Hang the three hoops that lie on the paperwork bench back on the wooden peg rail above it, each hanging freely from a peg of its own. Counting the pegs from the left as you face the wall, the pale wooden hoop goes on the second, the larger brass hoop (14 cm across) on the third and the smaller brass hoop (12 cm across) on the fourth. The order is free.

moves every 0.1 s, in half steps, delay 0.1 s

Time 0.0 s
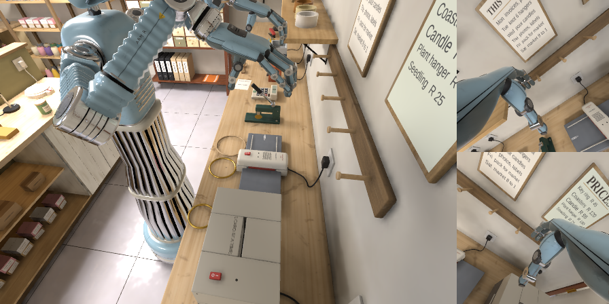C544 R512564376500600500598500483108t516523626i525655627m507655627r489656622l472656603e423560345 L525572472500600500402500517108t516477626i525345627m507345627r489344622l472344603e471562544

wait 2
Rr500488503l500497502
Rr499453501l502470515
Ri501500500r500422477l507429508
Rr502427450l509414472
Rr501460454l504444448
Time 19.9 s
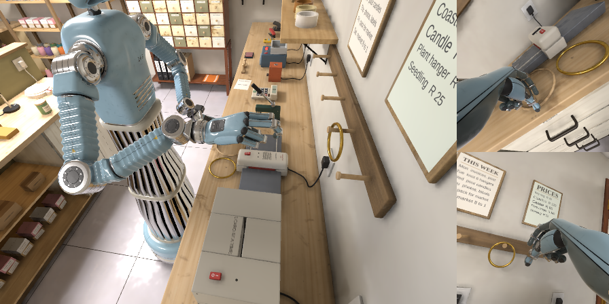C544 R517596369575565514564434462036t516563627i526615628m507615627r491563571l480561563e391616353 L472703484494600501402494518027t516432627i525389628m507389627r491437572l479439563e420623558

L460516506499500496500e472508504
L446506510499500492500e461504509
L441504512499500492500e455502509
L444506509499500492500e456502507
L456512507499500492500i500501500
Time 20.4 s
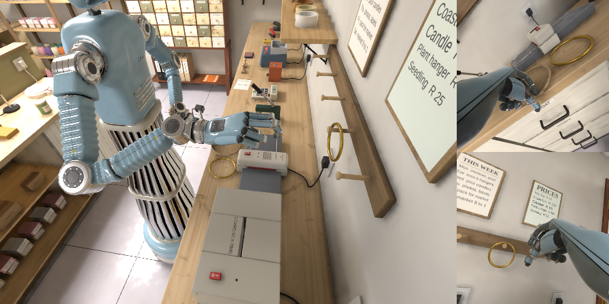C544 R517596369575565514564434462036t516563627i526615628m507615627r491563571l480561563e391616353 L461707486499600500402499518027t516432627i526389627m507389627r491437572l479439563e411625559

L470516504498500494500
L480516505498500494500
L489514504500500494500
L494508502
hold
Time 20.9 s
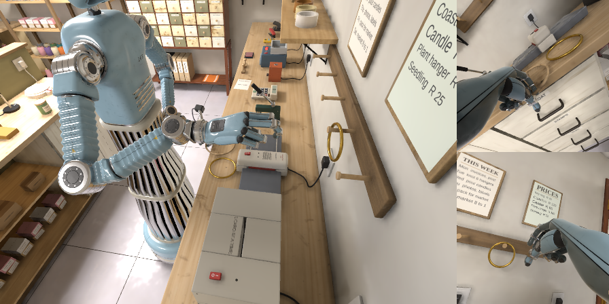C544 R517596369575565514564434462036t516563627i526615628m507615627r491563571l480561563e391616353 L453711488507600499402507518027t516432627i526389627m507389627r491437572l479439563e403627559

Lm500501500
hold
Lt499503502i499508500m500499500
Lt501495501i500512499m500508500
Lt501493500i500511499m500511499
Lt501491499i499509499
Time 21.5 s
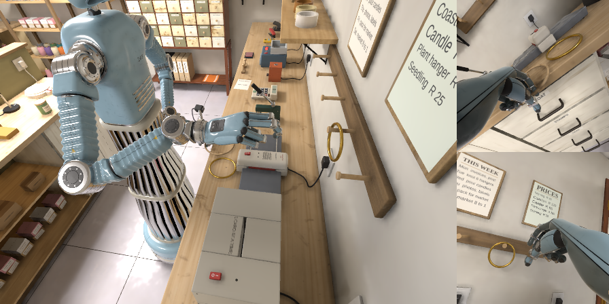C544 R517596369575565514564434462036t516563627i526615628m507615627r491563571l480561563e391616353 L453711488507600499402507518023t516432628i525396627m507390627r491437572l479439563e403627559

Lt501494499
Lt501496499m500501500
Lt501497499
Lt500497499
Lt500497500
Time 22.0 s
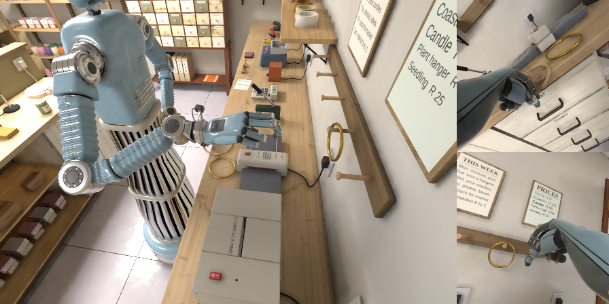C544 R517596369575565514564434462036t516563627i526615628m507615627r491563571l480561563e391616353 L453711488506600499402506518003t518422626i524405626m507399626r491437572l479439563e403627558

hold
Lt500499500
hold
hold
L500486500t498496499i501501501m500504501
L500470500
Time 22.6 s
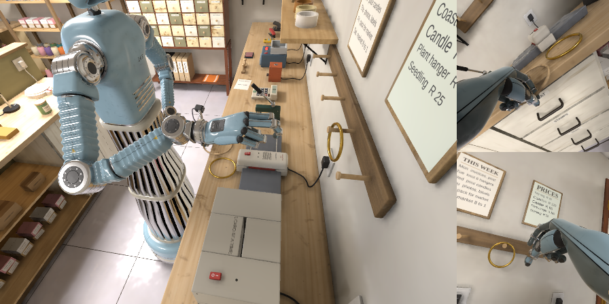C544 R517596369575565514564434462036t516563627i526615628m507615627r491563571l480561563e391616353 L453711488506600499402506518001t518419626i524405626m507399626r491437572l479439563e403627558

L500456500i501502501m500504501
L503444501t500502501i500499500m500499500
L506436498t500499500i500501499m500501499r500500499l501500499e512478521
L514432497499498498500t501495498i499503498m500503498r500500496l501500496e517480519
L526432495496498495500t501493497i499504498m500504498e519482517
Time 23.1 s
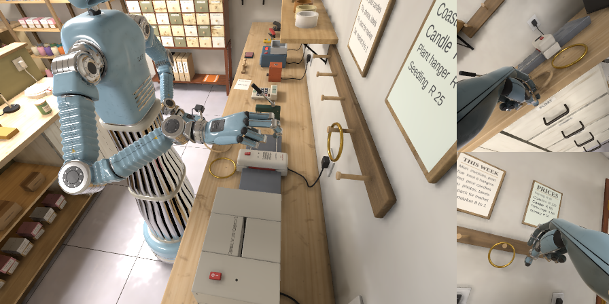C544 R517596369575565514564434462036t516563627i526615628m507615627r491563571l480561563e391616353 L454698488506600499402506518000t516418625i525405627m507403627r491437571l480439563e404622563

L536430494495500493500t501494498i499504499m500504499r499500496l501500496
L544430493497500492500r499500496l501500497
L551430493497498492500r499500496l501500497
L554430492495498491500r500500496l500500497
L552430492494498489500t501494497i499505499m500504499r500500496l500500497e535484505
